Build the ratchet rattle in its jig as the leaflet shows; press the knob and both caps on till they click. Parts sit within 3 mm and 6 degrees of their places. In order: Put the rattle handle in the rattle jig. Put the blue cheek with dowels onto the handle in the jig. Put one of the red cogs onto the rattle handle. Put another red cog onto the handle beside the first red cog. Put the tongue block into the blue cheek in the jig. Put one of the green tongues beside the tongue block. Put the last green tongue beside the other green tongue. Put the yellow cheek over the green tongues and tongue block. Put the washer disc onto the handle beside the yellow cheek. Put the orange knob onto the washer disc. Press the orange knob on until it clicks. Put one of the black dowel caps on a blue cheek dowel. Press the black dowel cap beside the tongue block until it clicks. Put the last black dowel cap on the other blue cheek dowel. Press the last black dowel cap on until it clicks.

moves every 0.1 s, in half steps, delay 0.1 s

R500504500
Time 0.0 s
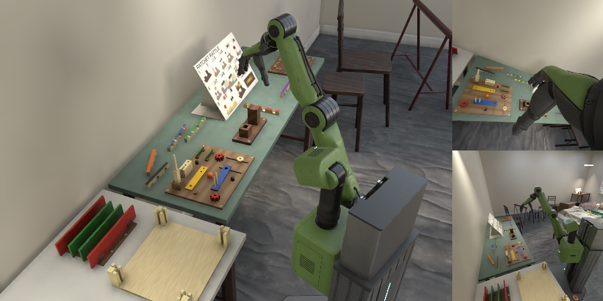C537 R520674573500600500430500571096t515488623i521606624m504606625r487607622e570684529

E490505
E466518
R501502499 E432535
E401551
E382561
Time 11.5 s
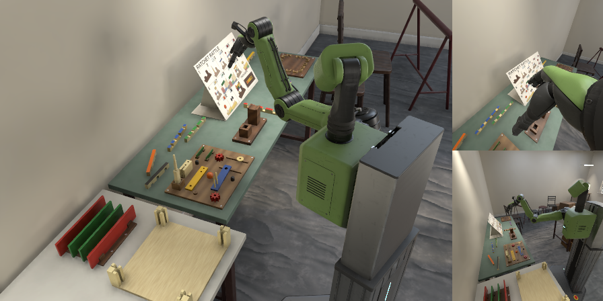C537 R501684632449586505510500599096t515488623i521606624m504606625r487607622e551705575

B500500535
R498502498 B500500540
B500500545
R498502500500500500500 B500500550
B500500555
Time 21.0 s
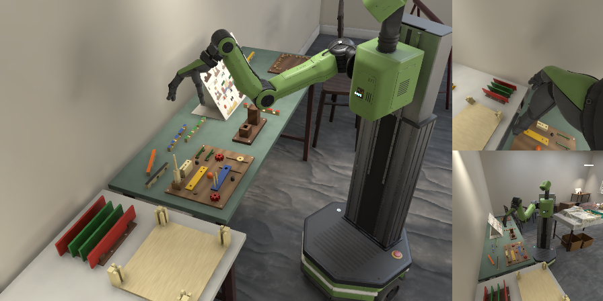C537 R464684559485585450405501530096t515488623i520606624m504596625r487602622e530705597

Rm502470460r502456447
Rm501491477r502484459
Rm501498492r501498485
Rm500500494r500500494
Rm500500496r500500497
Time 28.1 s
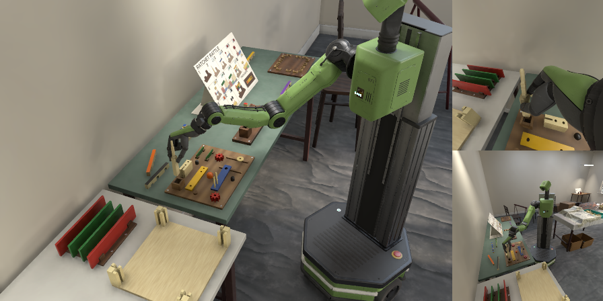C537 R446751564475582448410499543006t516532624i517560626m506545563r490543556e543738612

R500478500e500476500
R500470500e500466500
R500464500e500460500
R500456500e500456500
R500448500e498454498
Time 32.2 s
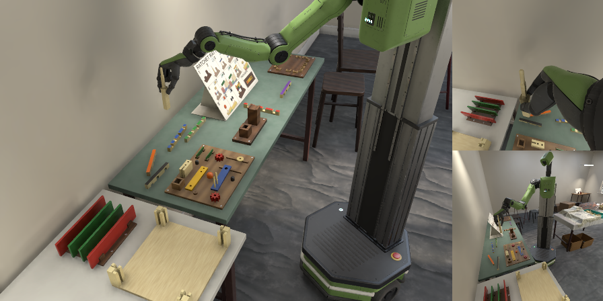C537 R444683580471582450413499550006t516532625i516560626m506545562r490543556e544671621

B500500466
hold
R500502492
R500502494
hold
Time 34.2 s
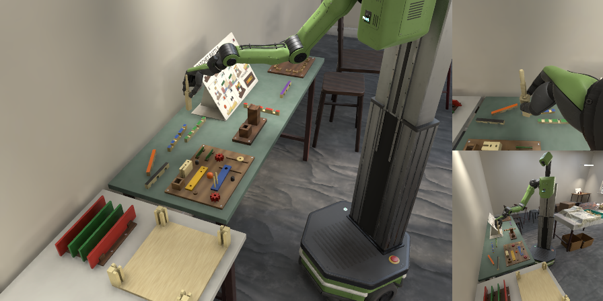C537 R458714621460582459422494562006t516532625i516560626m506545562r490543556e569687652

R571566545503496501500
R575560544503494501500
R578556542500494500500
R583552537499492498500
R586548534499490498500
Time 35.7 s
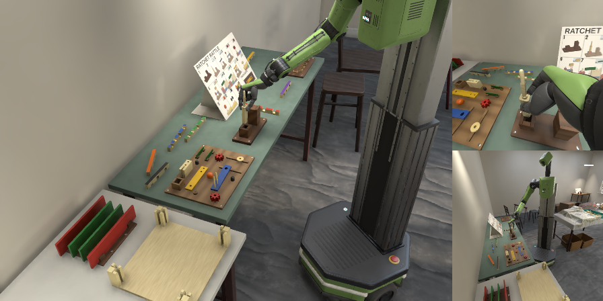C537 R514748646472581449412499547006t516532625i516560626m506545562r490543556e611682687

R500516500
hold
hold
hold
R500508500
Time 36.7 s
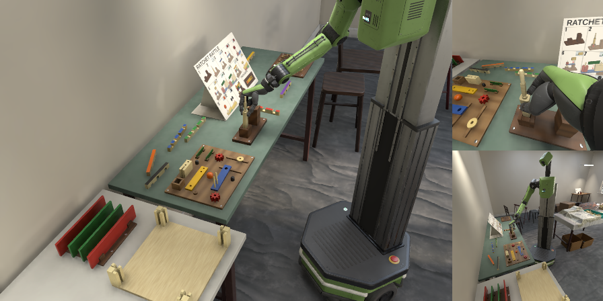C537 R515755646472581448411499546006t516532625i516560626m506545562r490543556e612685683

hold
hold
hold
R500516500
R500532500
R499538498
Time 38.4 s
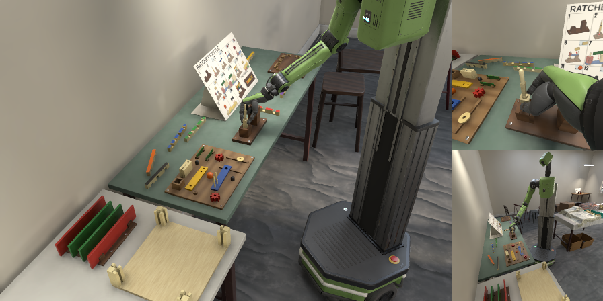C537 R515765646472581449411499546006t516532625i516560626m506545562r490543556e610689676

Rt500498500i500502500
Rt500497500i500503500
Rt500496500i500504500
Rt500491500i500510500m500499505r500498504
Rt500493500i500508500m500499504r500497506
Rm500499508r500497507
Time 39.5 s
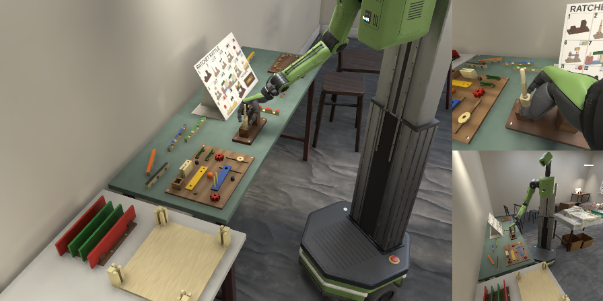C537 R515765646472581449411499547021t515522625i516572626m507543573r490540565e610689676

R511466522499500498500
R516448531501500497500
R521442540503498495500t500497500i500502499
R531460557508494493500i500503499
R539484578515492489500
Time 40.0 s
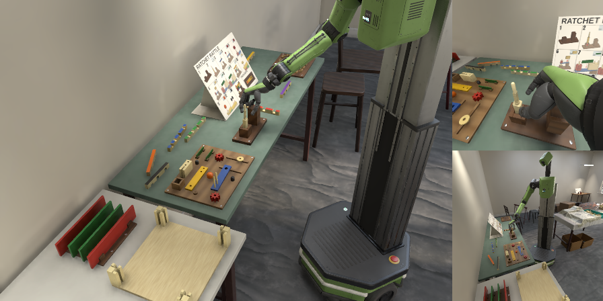C537 R518755652474582450411500546021t515522625i516572626m507543574r490541566e612680689

R545498589519492488500
R545504589519490488500
R543512589519490488500
R541518590519490488500
R540524588520490490500
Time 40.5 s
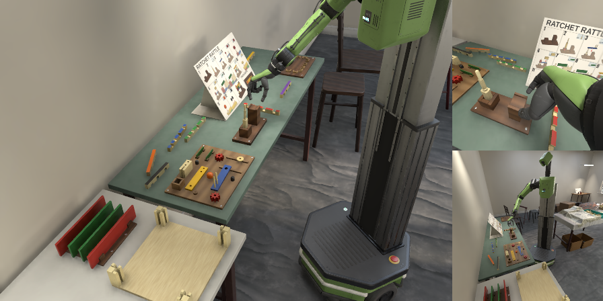C537 R530754675487592462408503539025t515519625i516575625m507543574r490541566e611662704

R542528587520490490500
R542526587520490490500
R542524587520490491500
R543520589520490490500
R545514589518490490500
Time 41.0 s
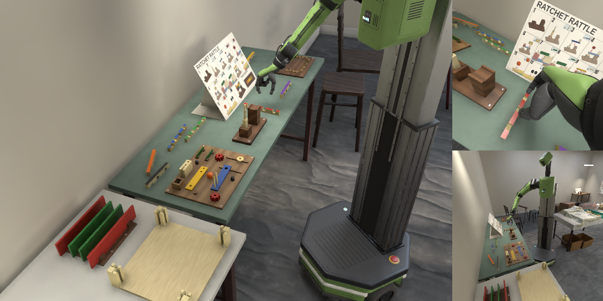C537 R540759698498597477405505532025t515519625i516575625m507543574r490541566e610655708

R545508589518490490500
R545504591520490490500
R545500589520490490500
R547496588518490490500
R547492588518490490500
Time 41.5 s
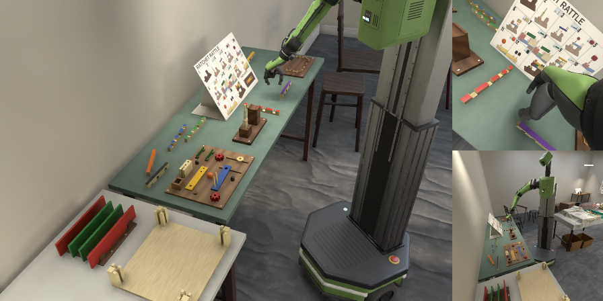C537 R554762725509600496403510523025t515519625i516575625m507543574r490541566e611650711

R546488586518488490500
R538484574516490491500
R532486561512492492500
R517492534507496496500
hold
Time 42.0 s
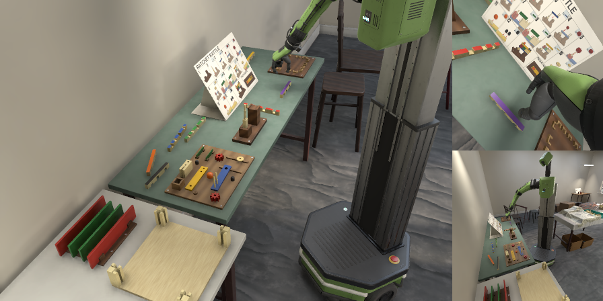C537 R565758746517598512402515515025t515519625i516575625m507543574r490541566e610647712

R500502500
hold
hold
B500500504
B500500511
B500500520
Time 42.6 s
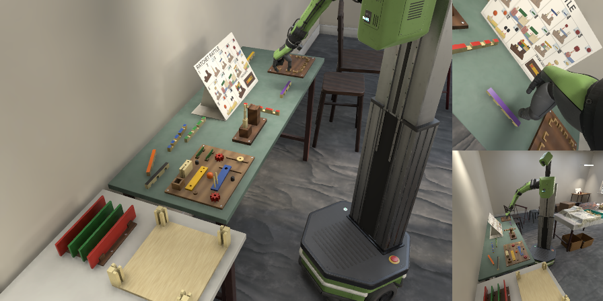C537 R566757748518598513402516515025t515519625i516575625m507543574r490541566e610646712

B500500527
R496502499 B500500535
B500500542
R498502498 B500500549
B500500555
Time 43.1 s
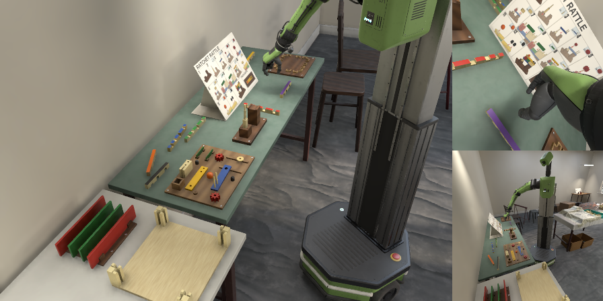C537 R550757738516598515401515504025t515519625i516575625m507543574r490541566e598646708

B500500560
R498502498 B500500566
B500500571
R498502498500498500500 B500500575
B500500578
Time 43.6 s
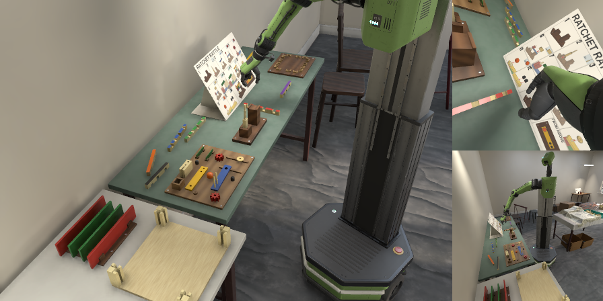C537 R521757712512598518403516481025t515519625i516575625m507543574r490541566e575646694

B500500581
B500500583
B500500584
B500500585
B500500585
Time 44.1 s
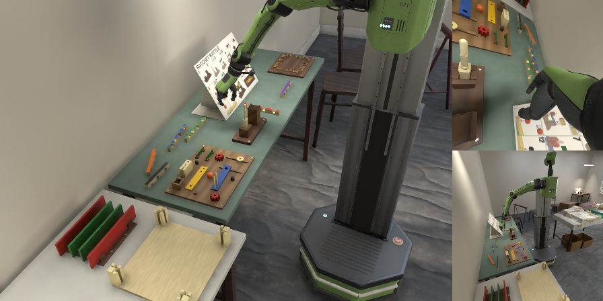C537 R493757670506598521413516452025t515519625i516575625m507543574r490541566e550646669

B500500584
B500500582
B500500578
B500500576
B500500572
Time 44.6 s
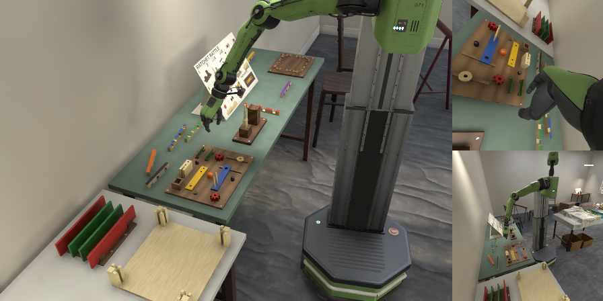C537 R480757620500598522432516428025t515519625i516575625m507543574r490541566e534646636

B500500567
B500500561
B500500555
B500500549
R500504503 B500500543
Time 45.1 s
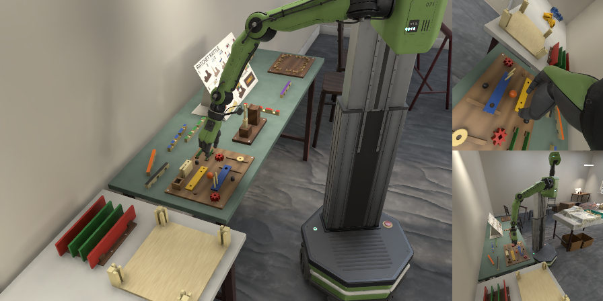C537 R480757580494598521451516414025t515519625i516575625m507543574r490541566e529646609

B500500535
B500500527
B500500520
B500500513
R499502503500502500500
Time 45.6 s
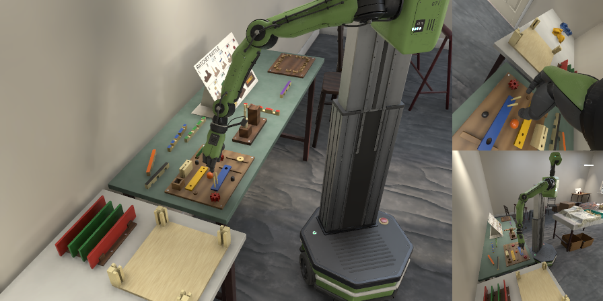C537 R484757560492598520462516409025t515519625i516575625m507543574r490541566e529646595

hold
hold
hold
hold
R498502501
R496504505
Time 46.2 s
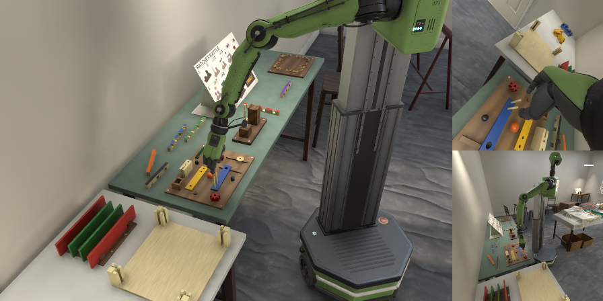C537 R484757559492598520462516409025t515519625i516575625m507543574r490541566e529646593

hold
hold
hold
hold
R501502497
hold
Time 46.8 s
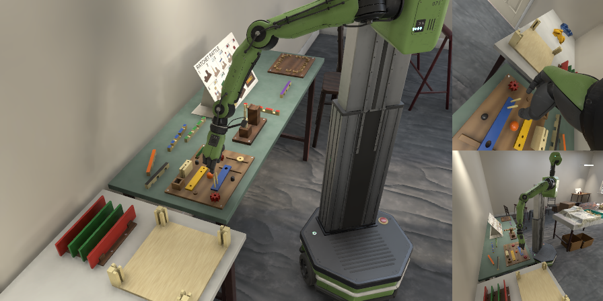C537 R484757559492598520462516409025t515519625i516575625m507543574r490541566e530647594

R499502498
R499502498
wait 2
R498520501495500503500
R499538503491500505500
R499542503491500505500
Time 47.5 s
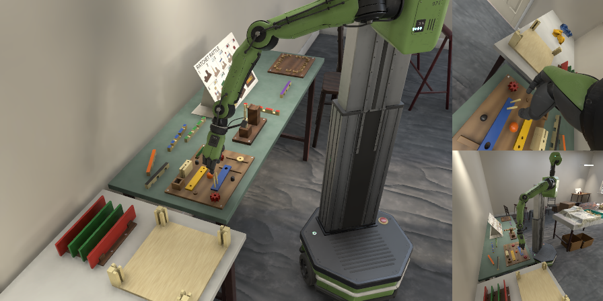C537 R484757559491598520462515409025t515519625i516575625m507543574r490541566e530649594

R498538501492498507500
R498536501494500506500
R498536501494500506500
R498530501496500505500
R500524500498500504500
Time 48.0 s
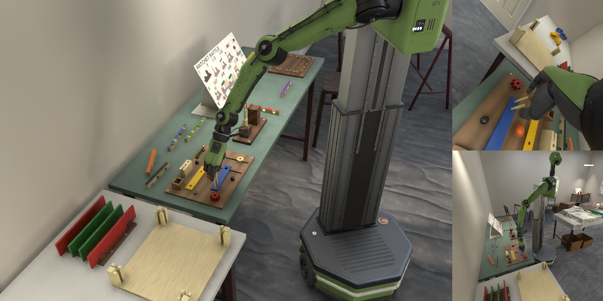C537 R483768559486598512462506408025t515519625i516575625m507543574r490541566e538663594

R500514500
hold
hold
Rt500505500i500497500
Rt500506500i500496500
Rt500506500
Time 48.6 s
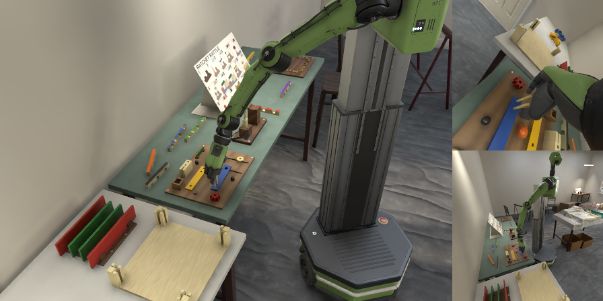C537 R483771559484598511462504408024t515520625i516575625m507543574r490541566e540666593

Rt500505500i500496500
Rt500505500
Ri500496500
Rt500505500i500496500
Rt500502500
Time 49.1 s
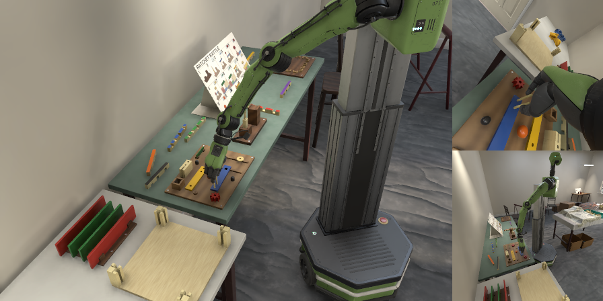C537 R483771559484598511462504408014t515528625i516569625m507543574r490541566e540666593

Rt500504499
Rt500508497i500494498m500500497r500500497
Rt501509497i501493498
Rt501510498i501491498m500500497r500500497
Rm500500497r500500497
Rt500504499i500496499m500500497r500500497
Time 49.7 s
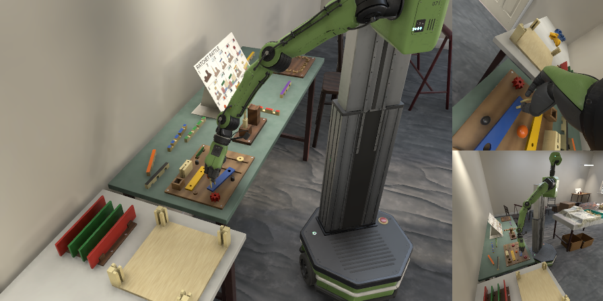C537 R483771559484598511462504408003t516535623i516563624m507543571r490541563e540666593

Rt499496502i499504502m500500504r500500503
Rt499497502i499502502
Rt499498502i499501502
Rt500503500i500496500r500500502
Rt500505500i501495500
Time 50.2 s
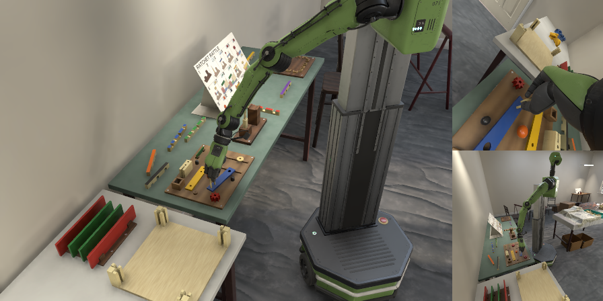C537 R483771559484598511462504408002t515536624i515562626m507543574r490540565e540666593

Rt500494500i500502500
Rt499483500i499512500
Rt500481500i499516500
hold
hold
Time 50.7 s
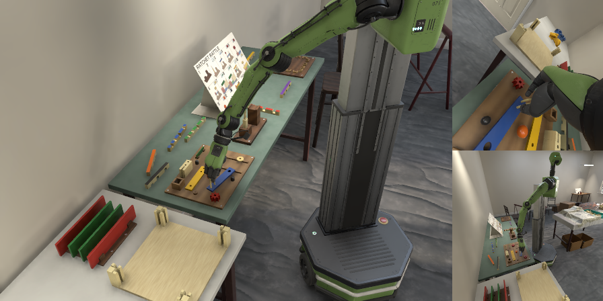C537 R483771559484598511462504408016t515525624i515569626m507543574r490540566e540666593

hold
Rt500499500
hold
R500500500
R499488498503500498500
R501474497504500495500
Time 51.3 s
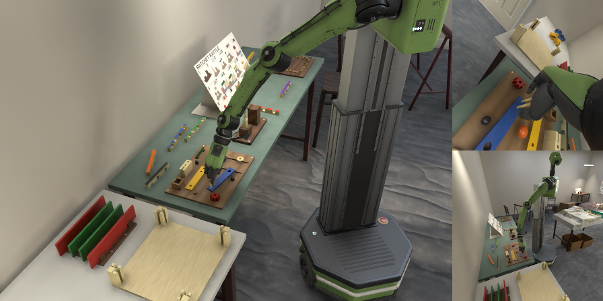C537 R483771559484598511462504408025t515519624i515575626m507543574r490540566e540666593

R501468497506500494500
R502468499506500494500
R501466497506500494500
R501466497508500493500
R502472499507500496500
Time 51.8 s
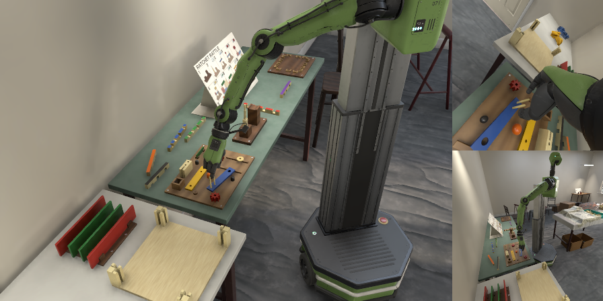C537 R483762559489598516462511408025t515519624i515575626m507543574r490540566e533654595

R502480499505500497500
hold
R500498500502500499500
hold
hold
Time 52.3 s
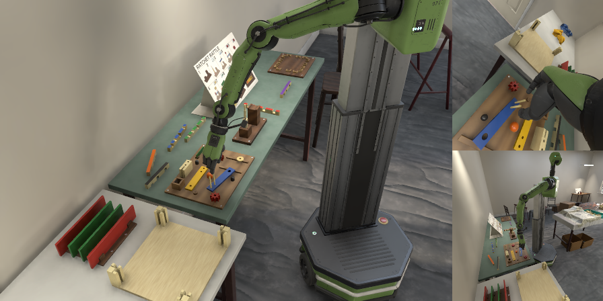C537 R484757559491598520462516409025t515519624i515575626m507543574r490540566e530647594

hold
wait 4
R497504499501508502500
R495504499499514503500
R492504498500520504500
R491504496499522505500
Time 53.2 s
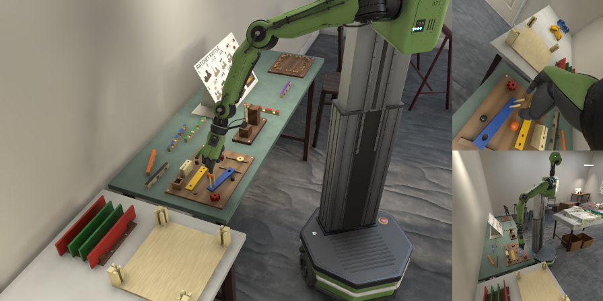C537 R483757559492597521456515411025t515519624i515575626m507543574r490540566e529647594

R491502496499522505500
R493502497499520505500
R495502499499516505500
R495504499499512505500
R496504498499510503500
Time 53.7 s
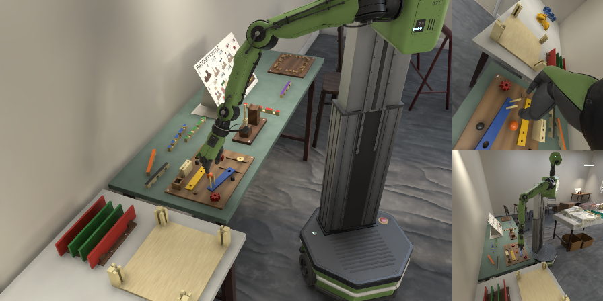C537 R481757559491597521441512420025t515519624i515575626m507543574r490540566e529647593

R497502499499506503500
hold
hold
hold
R498520501498500501500
R497536502495500503500
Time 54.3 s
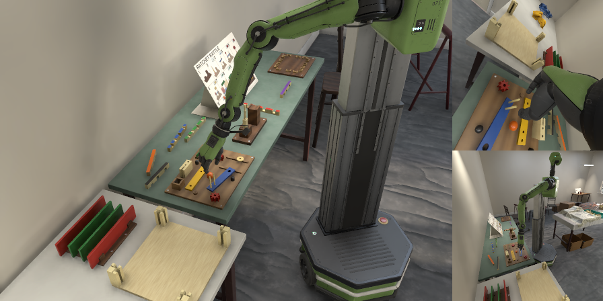C537 R480757559490597521437510423025t515519624i515575626m507543574r490540566e530647593

R499542503
R498538501497498502500
R498536501497498502500
R498534501497500502500
R498528501
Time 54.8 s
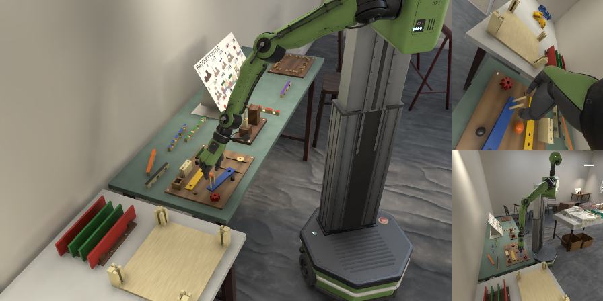C537 R480767559488598517437506422025t515519624i515575626m507543574r490540566e536660594

R498522501498500501500
R499512498
hold
hold
R498502501t500504500i500495500
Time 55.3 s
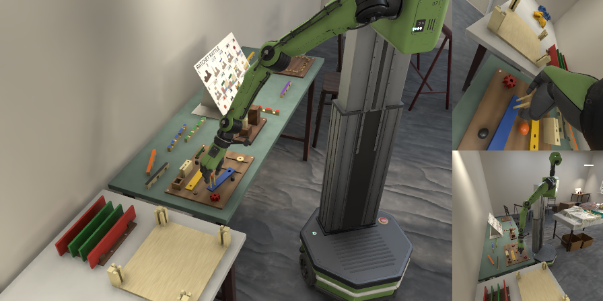C537 R480771559487598516437504422025t515519624i515575626m507543574r490540566e540666592

Rt500505500
Rt500505500i500494500
Rt500504500i500494500
Rt500504500i500494500
Rt500504500i500494500
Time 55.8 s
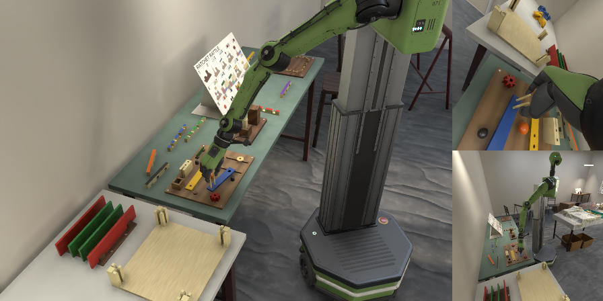C537 R480771559487598516437504422016t515525624i515568626m507543574r490540566e540666592

Rt499504500i500494500
Rt500502500i500496499
Rt500506498i501492497m500500498r500500498
Rt501510497i502490496m500500497r500500497
hold
